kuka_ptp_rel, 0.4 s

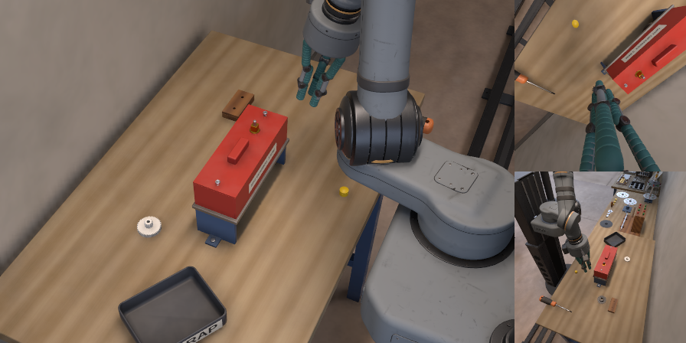R joints 11 51 11 133 10 39 93, 396 -249 180, 20 2 -98, 2 100 3, 17. Torso joints 803. Base. Camera 70 694 1059, 28 -61 -74, -91 -42 0

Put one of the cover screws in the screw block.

PTP_REL {A1 -14.93, A2 -1.72, A3 7.89, A4 -15.69, A5 -20.02, A6 11.73, A7 48.08}
